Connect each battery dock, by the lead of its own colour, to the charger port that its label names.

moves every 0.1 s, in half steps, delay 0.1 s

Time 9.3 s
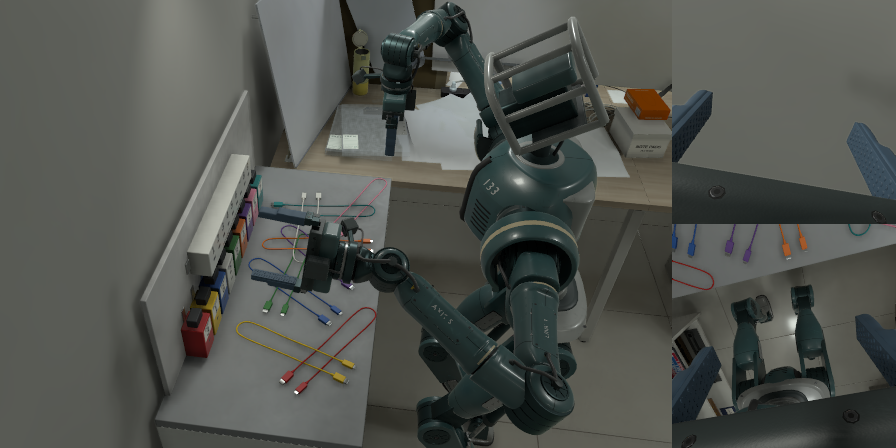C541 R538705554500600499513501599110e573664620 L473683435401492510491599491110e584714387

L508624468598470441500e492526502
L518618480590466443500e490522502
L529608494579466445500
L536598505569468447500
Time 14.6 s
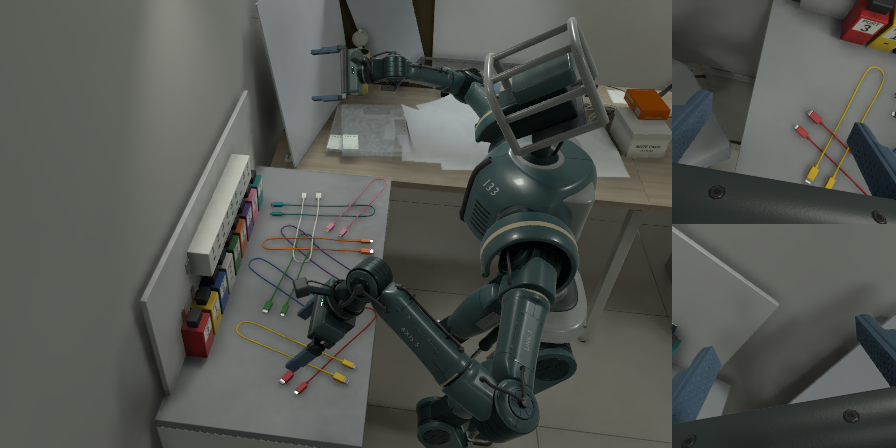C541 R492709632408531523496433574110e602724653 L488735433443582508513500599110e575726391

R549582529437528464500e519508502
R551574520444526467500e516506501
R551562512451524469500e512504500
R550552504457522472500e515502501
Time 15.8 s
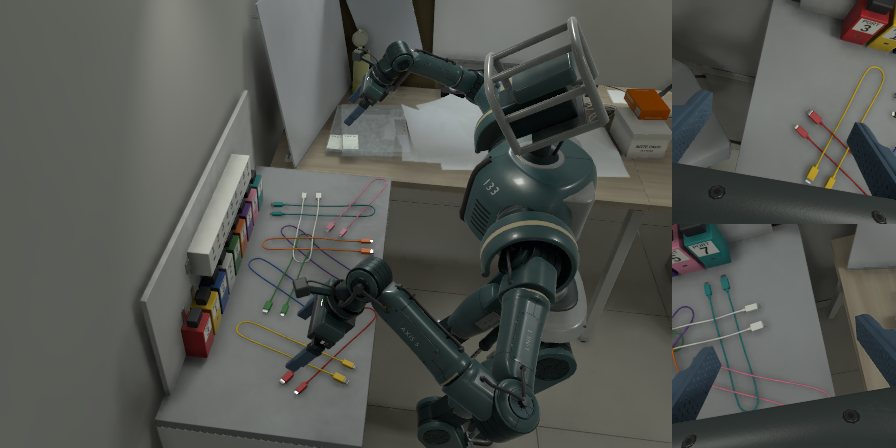C541 R516735636443582508513500599110e610725654 L488735433443582508513500599110e575726391

hold
hold
E501504
E506520
E513540
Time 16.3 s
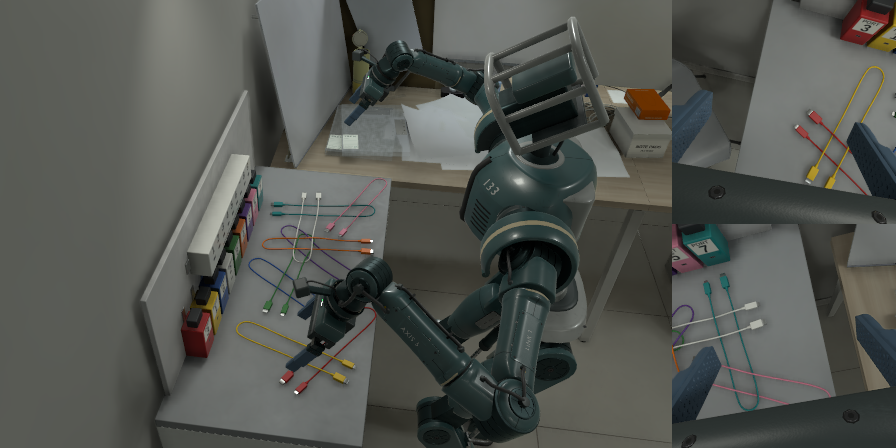C541 R516735636443582508513500599110e610725654 L488735433443582508513500599110e575726391

E517551
E514542
hold
hold
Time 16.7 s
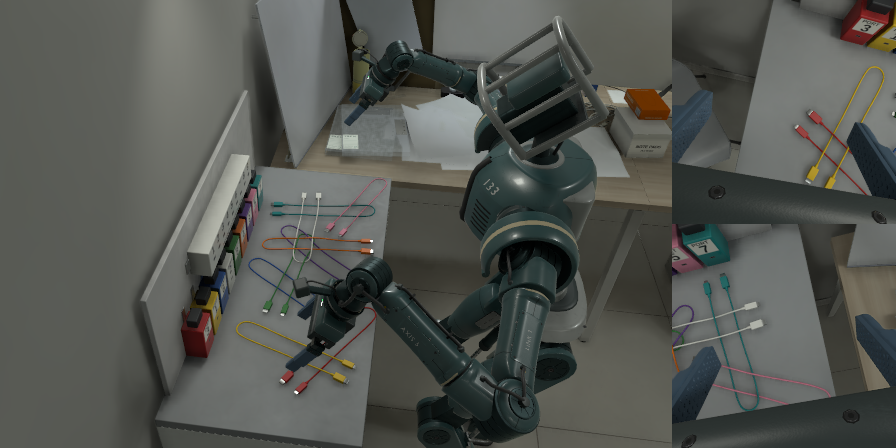C541 R516735636443582508513500599110e610725654 L488735433443582508513500599110e575726391

hold
hold
hold
hold
R498510486 L500506516
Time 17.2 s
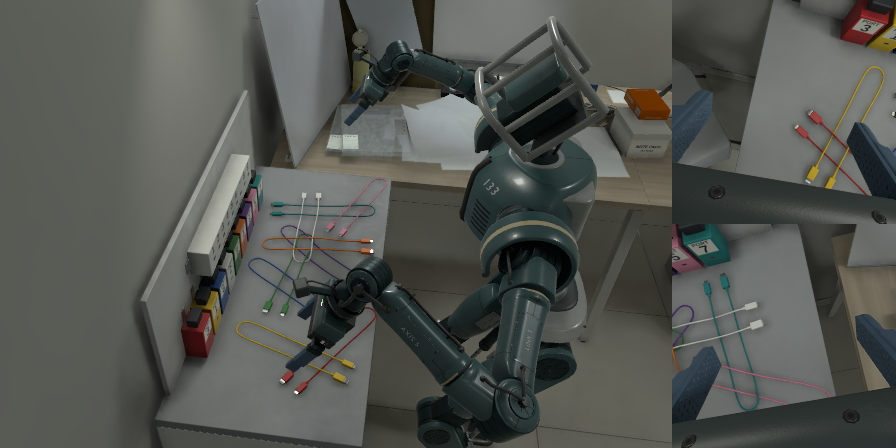C541 R516735636443582508513500599110e610725654 L488735433443582508513500599110e575726391

R493522467500496500500 L499514536500500498500
R488538443500488502500 L496526561499502496500
R484550425501480504500 L495532581499504494500
R483558416499474504500 L496536593499506490500
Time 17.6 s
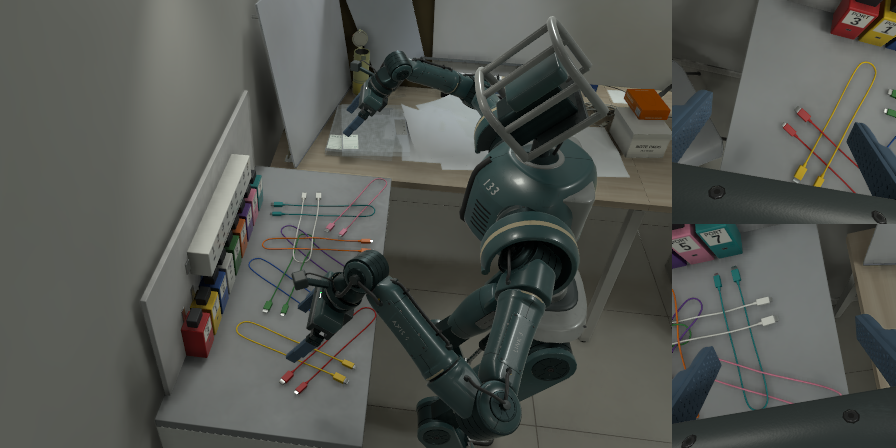C541 R514743625442581504505500600110e607730653 L488740445445583508515500599110e565733396

R482560412499470504460 L497538599498508488460
R482560412499468504460 L497538599498508488460
R482560412499466504460 L497538599498508486460
R482560410499466504460 L495538600498510486460e439508559
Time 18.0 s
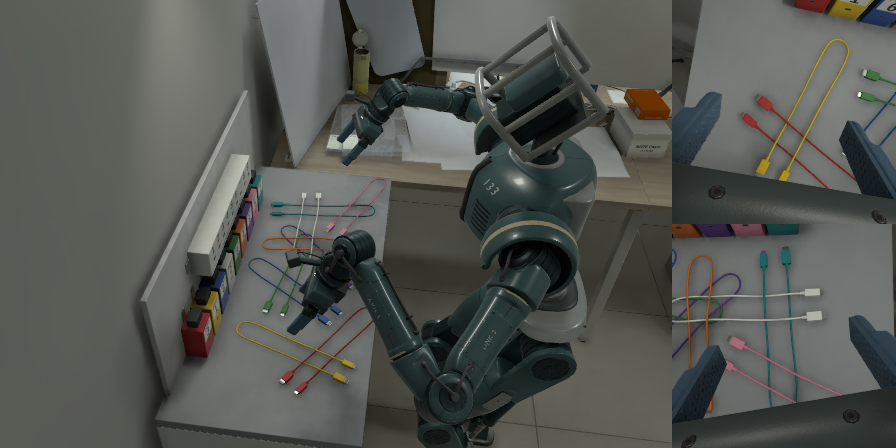C541 R510756606440579489482500598091e602740649 L487748466454588509520500598088e550741409

R480560410499466506460 L495540600498510486460e445498556
R482560412497468506460 L497538599498510486460e447492558
R482560412497468504460 L497540601498510486460e449500567
R482560414497466504460 L495538600496508488460e454508575
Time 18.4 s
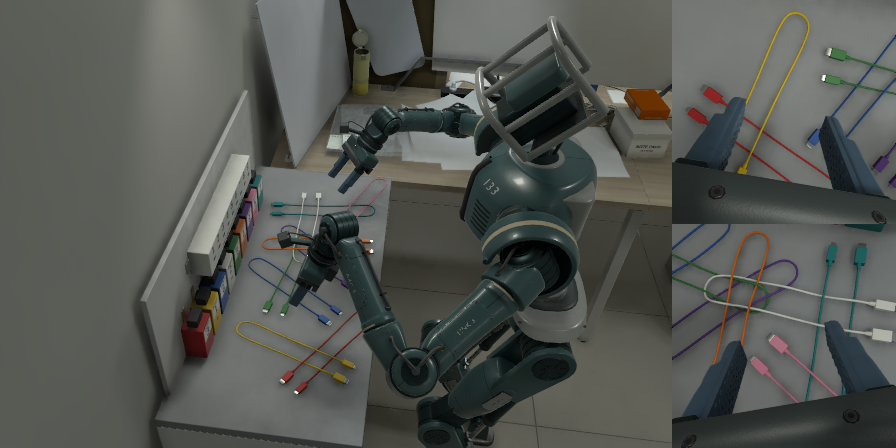C541 R506767589441577476462500593060e597748645 L486755484462592510526500596056e541740419

R481562416497468504460 L495538600496508488463
R484570425497472504460 L497538599496510486500
R488574439498478502500 L499538599496510486500
R493564465498488500500 L497540599496510486500
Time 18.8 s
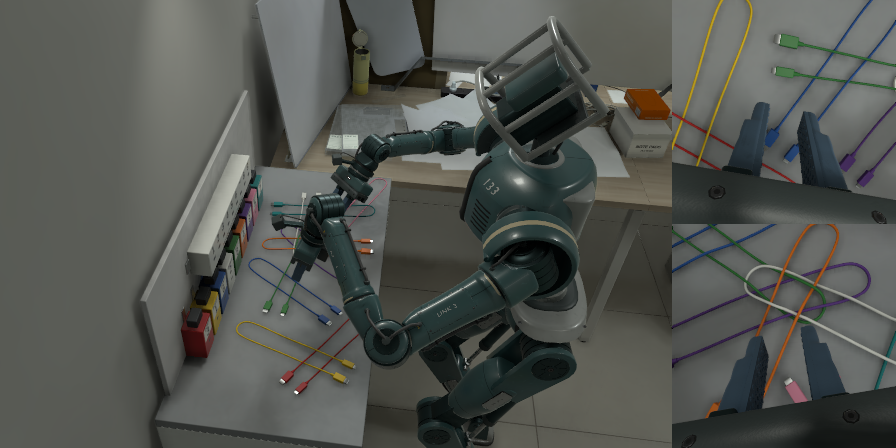C541 R502784571447575461441500581019e591760635 L485765508474596509533500594016e530743441

R498548488 L497538599496508488500
R500538500 L497538599496508488500
R500532500 L497538597496510488500
R500530500 L495540598496510488500
